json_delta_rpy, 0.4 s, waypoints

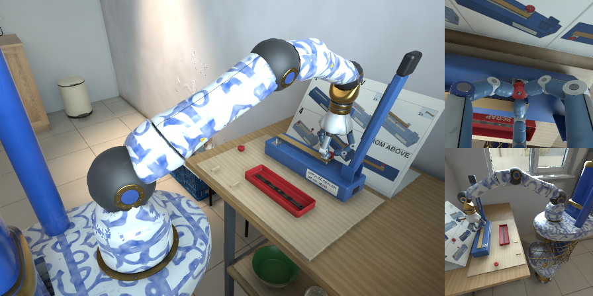R 673 -10 842, 0 0 -100, -33 -94 0, 19, tips 0 -17 132, 16 8 132, -14 9 132. Base. Camera -44 -425 1355, 50 68 -54, 80 -60 -1

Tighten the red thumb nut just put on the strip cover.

{"arm": {"position": {"x": 1.4, "y": 0.1, "z": 0.7}, "rotation": {"roll": -0.2, "pitch": 0.2, "yaw": -24.6}, "grip": 0.03, "thumb": {"thumb_x": 0.0, "thumb_y": 13.2, "thumb_z": -9.5}, "index": {"index_x": -21.1, "index_y": -8.9, "index_z": -17.1}, "middle": {"middle_x": 17.0, "middle_y": -12.0, "middle_z": -15.0}}}
